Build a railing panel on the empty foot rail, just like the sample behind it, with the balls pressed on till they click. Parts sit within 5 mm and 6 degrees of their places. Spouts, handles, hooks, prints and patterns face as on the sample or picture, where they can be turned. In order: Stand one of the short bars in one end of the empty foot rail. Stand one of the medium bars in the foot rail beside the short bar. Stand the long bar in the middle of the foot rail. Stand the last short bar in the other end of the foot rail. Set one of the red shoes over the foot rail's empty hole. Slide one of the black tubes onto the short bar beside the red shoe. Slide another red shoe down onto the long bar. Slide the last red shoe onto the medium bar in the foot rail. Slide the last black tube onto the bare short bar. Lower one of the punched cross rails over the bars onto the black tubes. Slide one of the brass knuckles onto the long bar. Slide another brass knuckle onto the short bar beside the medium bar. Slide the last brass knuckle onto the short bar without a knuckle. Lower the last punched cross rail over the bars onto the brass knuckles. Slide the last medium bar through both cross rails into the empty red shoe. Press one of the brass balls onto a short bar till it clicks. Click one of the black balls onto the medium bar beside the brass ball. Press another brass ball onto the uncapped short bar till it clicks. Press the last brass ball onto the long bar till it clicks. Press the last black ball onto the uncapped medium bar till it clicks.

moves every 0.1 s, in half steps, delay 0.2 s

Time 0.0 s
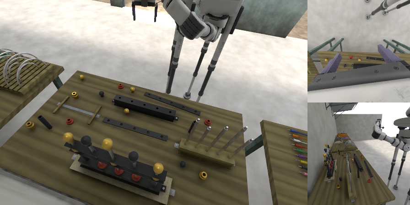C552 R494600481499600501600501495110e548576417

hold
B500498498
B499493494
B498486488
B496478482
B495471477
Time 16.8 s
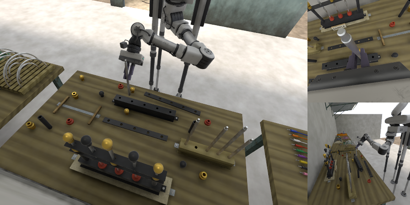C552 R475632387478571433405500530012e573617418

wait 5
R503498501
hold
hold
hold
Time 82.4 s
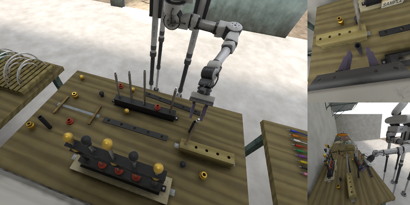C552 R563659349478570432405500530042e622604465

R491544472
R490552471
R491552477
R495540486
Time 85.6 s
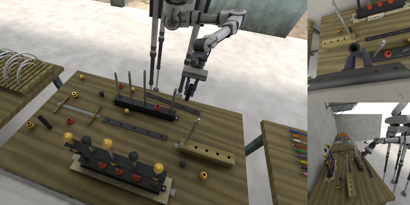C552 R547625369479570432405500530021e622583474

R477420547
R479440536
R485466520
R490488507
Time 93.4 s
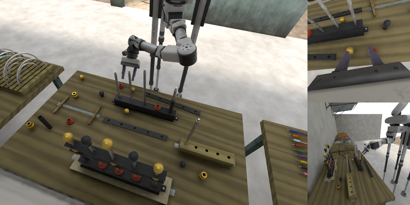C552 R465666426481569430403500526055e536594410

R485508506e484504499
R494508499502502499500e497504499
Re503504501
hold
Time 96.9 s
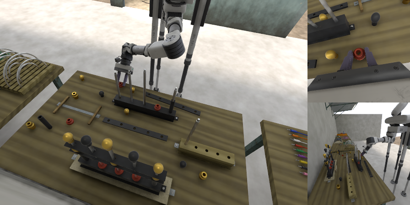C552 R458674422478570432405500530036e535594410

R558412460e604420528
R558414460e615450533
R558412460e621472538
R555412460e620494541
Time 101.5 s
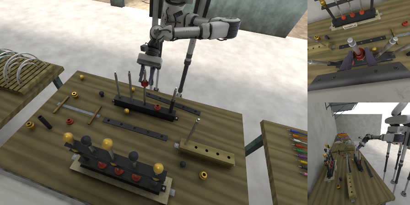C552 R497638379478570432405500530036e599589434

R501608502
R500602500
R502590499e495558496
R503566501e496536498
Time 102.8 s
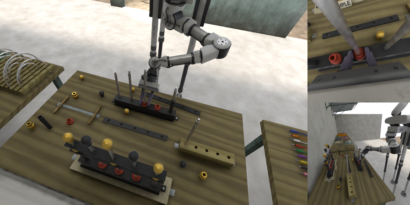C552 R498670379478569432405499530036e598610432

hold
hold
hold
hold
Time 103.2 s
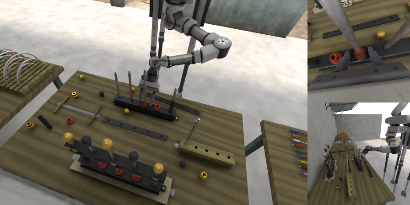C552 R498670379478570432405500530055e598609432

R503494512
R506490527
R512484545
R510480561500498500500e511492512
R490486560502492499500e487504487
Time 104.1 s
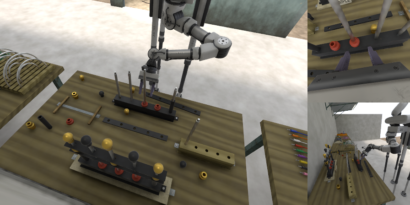C552 R495666394484570431403499523055e590612426

R397502522499478498500e332474428
R396494518497480499500e329440445
R394490515496484501500e334426463
R394486505494488499500e342416485
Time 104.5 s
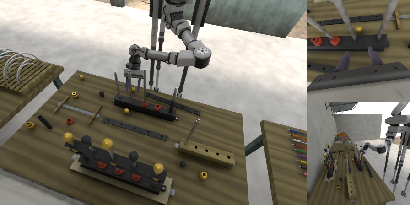C552 R471667400497571430400500504055e556610412

R393486493493490500500e359436500
R395488475e388470509
R398494461496498501500e415502510
R402496446497502499500e430508511
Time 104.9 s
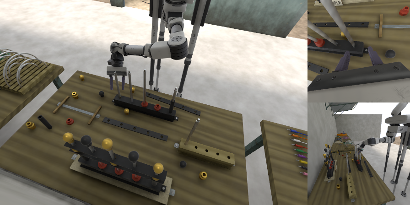C552 R451664400502568427400500497055e527597411

R407500438
R410502433500504500500
R412504432500506500500
R413504429501506502500
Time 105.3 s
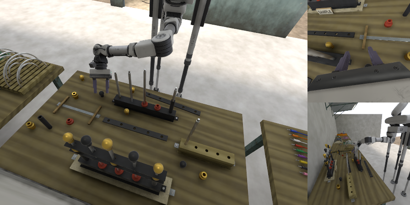C552 R431664388503567426400500496055e512600414

R414504428503506501500
R414504428503508501500
R417504428503508501500
R431510438503508501500
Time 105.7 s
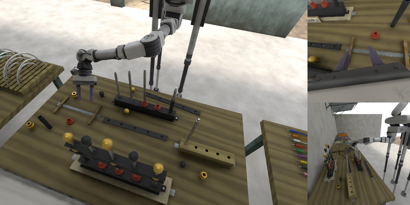C552 R410664372500569427400500500055e498604419

R449514450
R470512467500506500500
R486510480
hold
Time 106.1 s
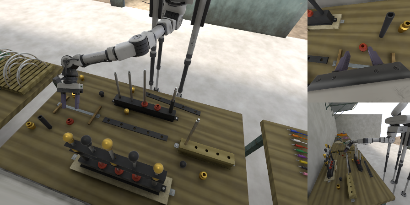C552 R398666362497570429400500503055e486608426

hold
hold
hold
hold
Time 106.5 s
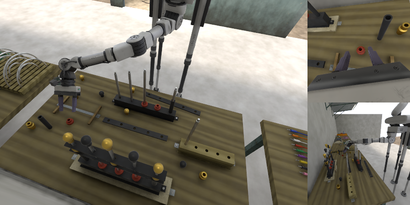C552 R398667361496570428400499505055e485609427

R499508496
R498518489
R496532481
R498544472
R497550471
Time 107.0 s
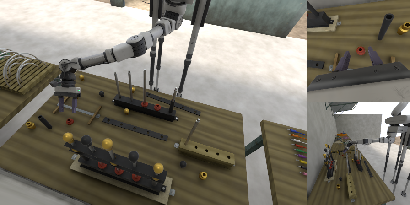C552 R398669360496570429400500505055e484612428

R497552475
R497540485
R498526494
R500512500
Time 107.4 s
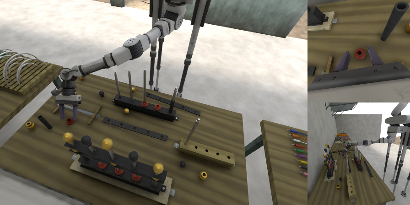C552 R397680354497570429400500504055e478619434

hold
hold
hold
R500500500500500500460
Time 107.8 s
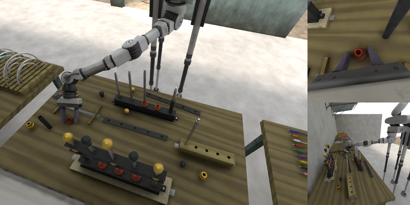C552 R397682354496570428400499505055e478620434

R500500500500500500460
R500500500500500500460
hold
R500500500500500500460
R500500500500500500465
hold
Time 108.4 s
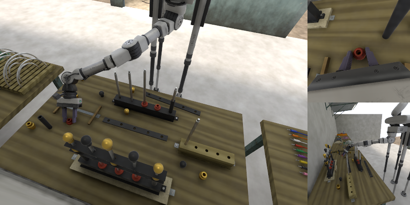C552 R397682354496570428400500505035e478620434

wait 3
R499488498
R500472500
R511446505
R525428515498498501500
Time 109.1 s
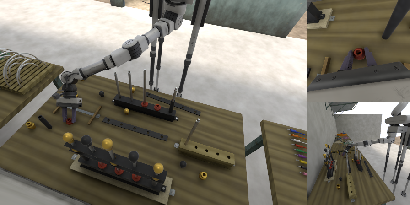C552 R397678354496570428400499505034e479618433

R544418525
R557418536500500500500
R564422544502504499500
R566426547502506499500
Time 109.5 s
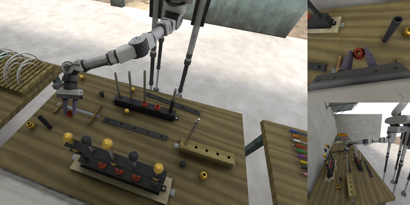C552 R406662360496569428400499505034e493606422

R568428546502508499500
R569428545503508501500
R571428543503510501500
R573428540502510499500
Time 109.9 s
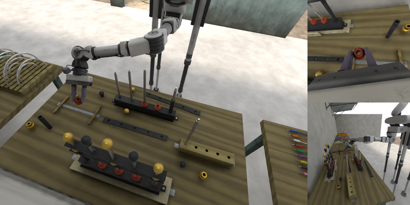C552 R418648368492569428401499510034e512594414

R574430537502510499500e589442495
R575430536502510499500
R577430534502510499500
R579432533500508500500
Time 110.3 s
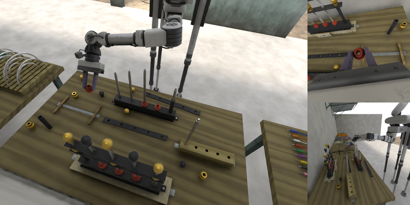C552 R434634376486570430402499518034e531583412

R580434532500506500500
R581438537500506500500e591482515
R583440540500506500500e592502514
R586444540500506500500e591502520
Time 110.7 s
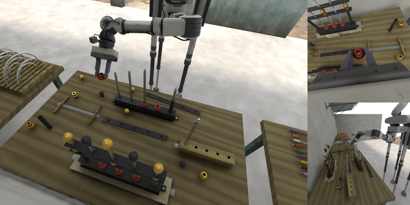C552 R450620384482569430403499524034e550575415

R585450543500506500500
R585456546500506500500
R575468543502504499500
R563482535502504499500
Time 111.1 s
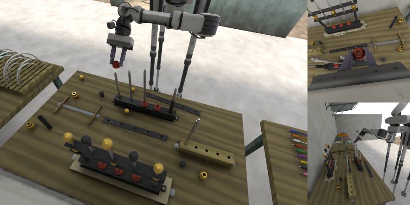C552 R468610393479569431404499528034e570574420

R542496522
R524502510
hold
hold
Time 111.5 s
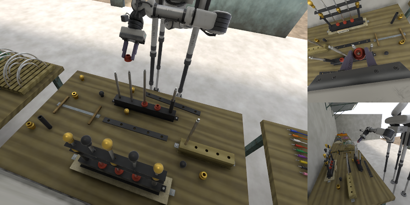C552 R478608398478570432405499530034e580575425

R500500500
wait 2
R501502487
R501504470
R504508449
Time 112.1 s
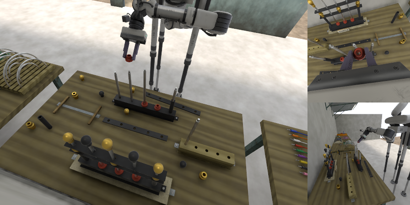C552 R478608398478570432405499530034e580575425

R504514439
R503518452
R502520474
R500518493
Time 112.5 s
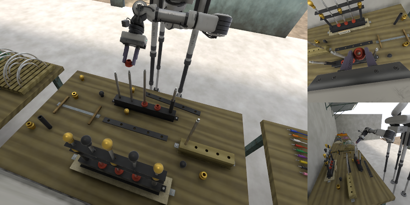C552 R479611387478570432405499530034e581579424

R499516498
R500516500
R500516500
R500516500
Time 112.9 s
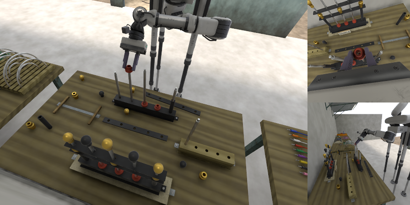C552 R479615385478570432405499530034e581581424

R499514503
hold
R500502500
hold
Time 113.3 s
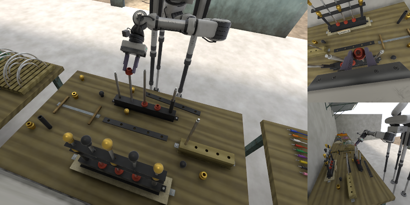C552 R479618385478570432405499530034e582582424

hold
R500510500
R501524502
R501546502
R500568500
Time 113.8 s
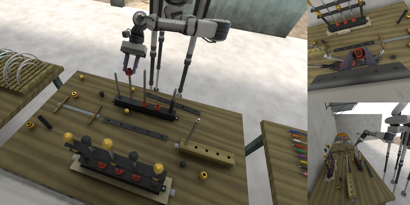C552 R479620385478570432405499530033e582583423

R502586499
R503596501500502500500
R503600501
R503600501
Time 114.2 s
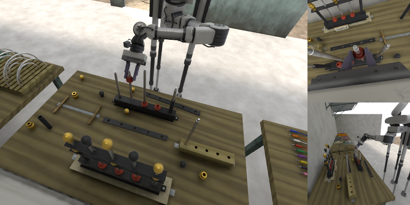C552 R479637385478570432405500530033e582592422

R501600502e498550494
R501598502e495548493
R501588502
R502576499
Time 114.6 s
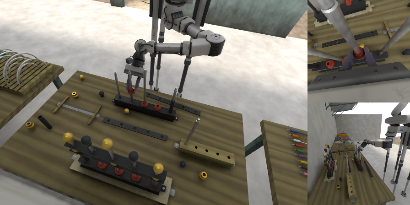C552 R479658385478569432405500530033e581603420

R502554499
R501534502
R501514502
R502504499
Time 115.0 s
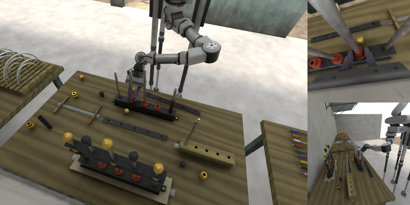C552 R479670385478570432405499530033e581611420

hold
R502502499
hold
R502500499
R502500499502500499521
R502498499
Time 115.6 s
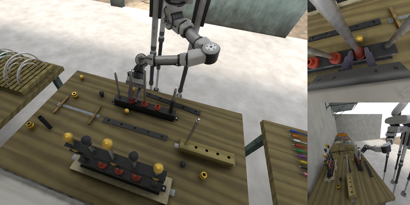C552 R479671385478569432405499530033e581611420

hold
hold
hold
R500500500
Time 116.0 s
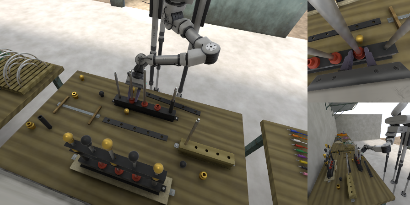C552 R480670385478570432405499530045e581611421

hold
hold
hold
hold
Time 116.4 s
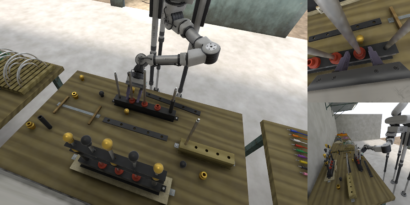C552 R480670385478570432405499530054e581611420

hold
hold
R502496511
R507492524500500500487
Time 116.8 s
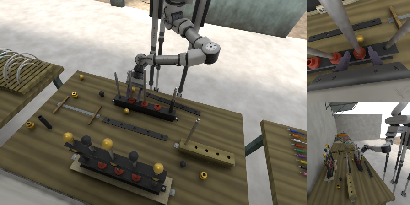C552 R480670385478570432405499530054e581611420

R514484541e509490506
R513480554500498500500e507488503
R497478553500494500500e482498491
R479480544500490500500e458506478
